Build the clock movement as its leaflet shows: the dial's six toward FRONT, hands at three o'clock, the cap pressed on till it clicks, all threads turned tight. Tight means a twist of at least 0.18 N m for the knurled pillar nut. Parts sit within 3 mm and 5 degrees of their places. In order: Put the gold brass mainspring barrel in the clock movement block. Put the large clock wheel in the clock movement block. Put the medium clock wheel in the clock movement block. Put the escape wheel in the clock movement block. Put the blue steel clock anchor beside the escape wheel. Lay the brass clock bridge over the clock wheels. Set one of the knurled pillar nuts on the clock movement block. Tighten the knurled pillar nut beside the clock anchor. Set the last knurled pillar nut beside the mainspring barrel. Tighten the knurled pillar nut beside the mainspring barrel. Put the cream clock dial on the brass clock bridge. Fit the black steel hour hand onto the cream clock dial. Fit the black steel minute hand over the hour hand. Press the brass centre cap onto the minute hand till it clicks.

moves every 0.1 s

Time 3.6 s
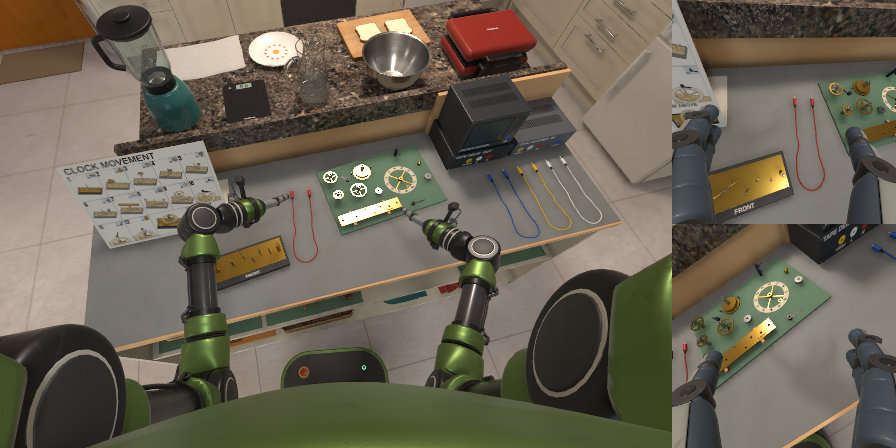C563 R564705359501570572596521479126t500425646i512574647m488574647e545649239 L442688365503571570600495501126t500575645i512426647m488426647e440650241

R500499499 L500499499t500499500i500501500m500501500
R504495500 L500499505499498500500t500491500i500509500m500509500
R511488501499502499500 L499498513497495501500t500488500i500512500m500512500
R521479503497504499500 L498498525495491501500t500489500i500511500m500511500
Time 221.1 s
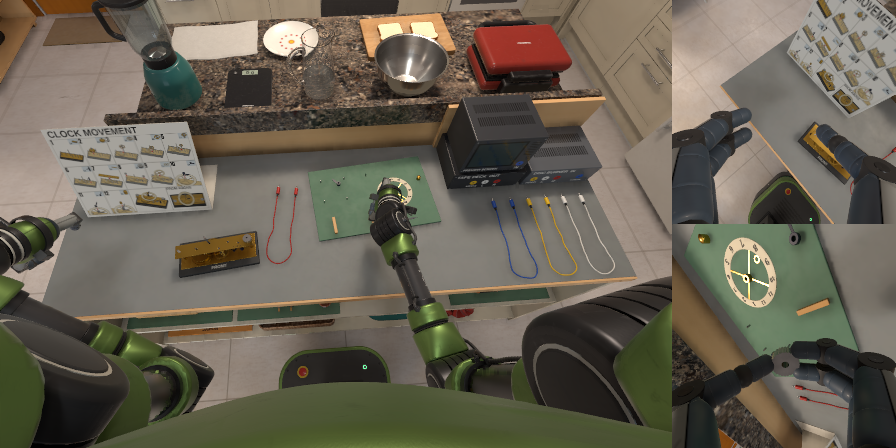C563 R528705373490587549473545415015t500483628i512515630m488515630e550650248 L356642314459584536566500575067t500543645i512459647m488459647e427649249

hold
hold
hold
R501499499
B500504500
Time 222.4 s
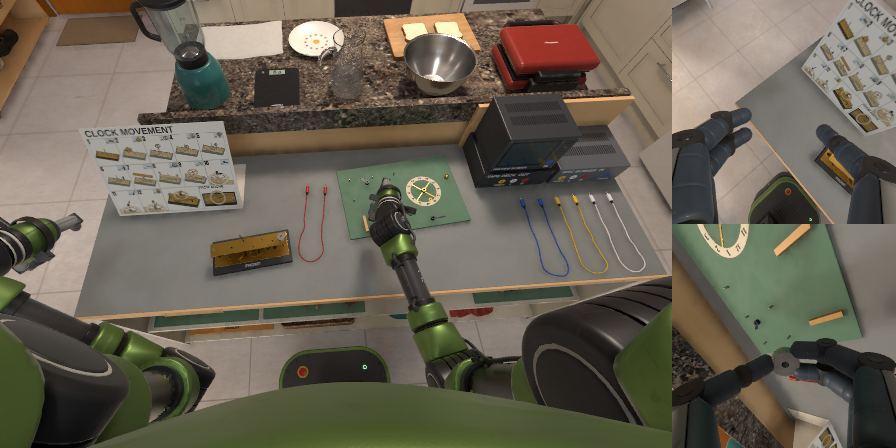C563 R527705373491586549473546415015t500483628i512515630m488515630e550650248 L356642314459584536566500575067t500543645i512459647m488459647e427649249

B500560500
B500562500
B499563500
B499562499
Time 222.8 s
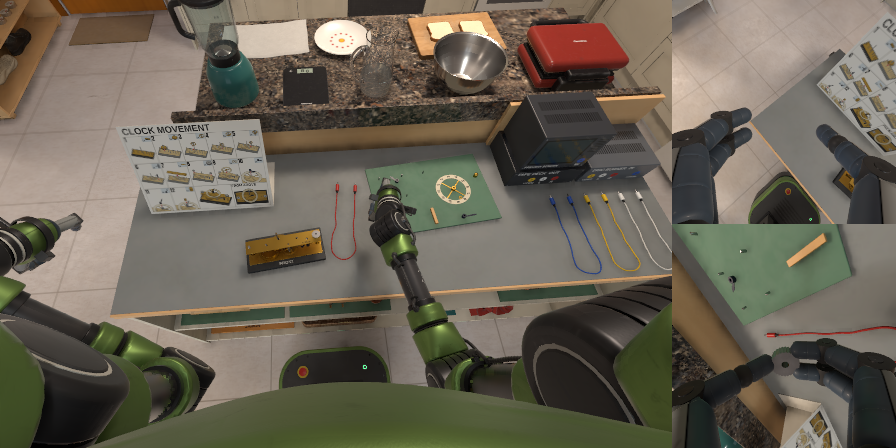C563 R528705373491587549473546415015t500483628i512515630m488515630e547650248 L356642314459584536566500575067t500543645i512459647m488459647e423649248

B500560499
B500558500
R502500499 B500554500
B500548500
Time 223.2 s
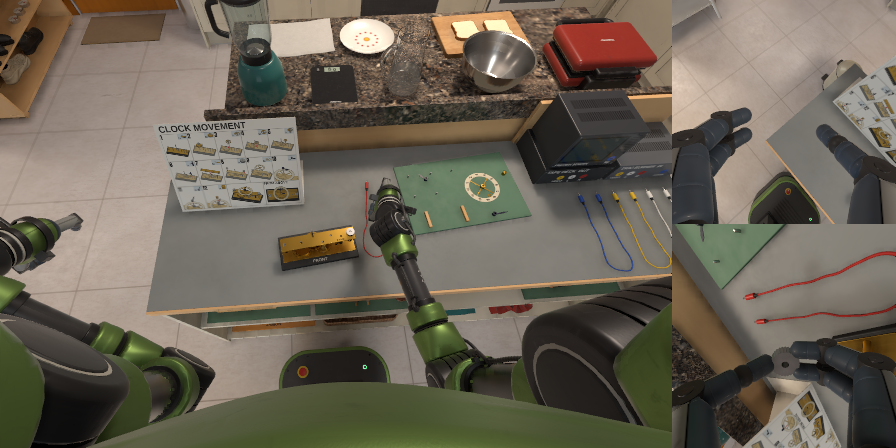C563 R528705373491587549473546415015t500483628i512515630m488515630e548650248 L357642314459584536566500575067t500543645i512459647m488459647e425649249

B500542500
B500536500
B500529500
B500521500
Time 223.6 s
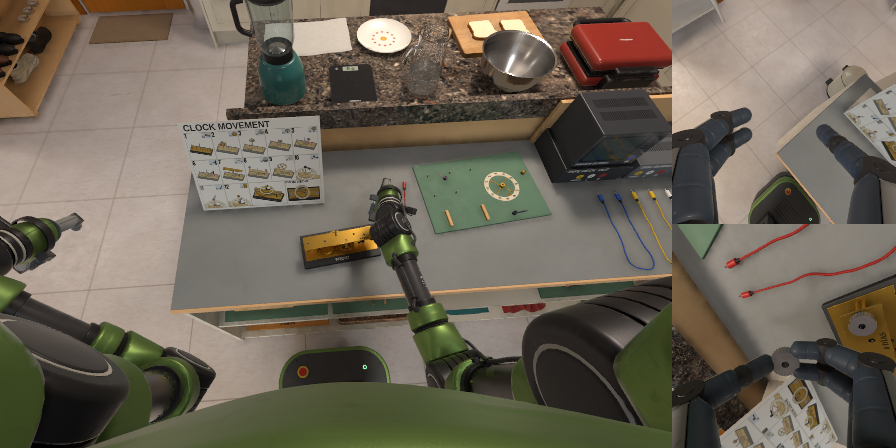C563 R528705373491586549473546415015t500483628i512515630m488515630e552650248 L357642314460584536566500575067t500543645i512459647m488459647e428649249

B500513500
hold
hold
R501499498 B500500500
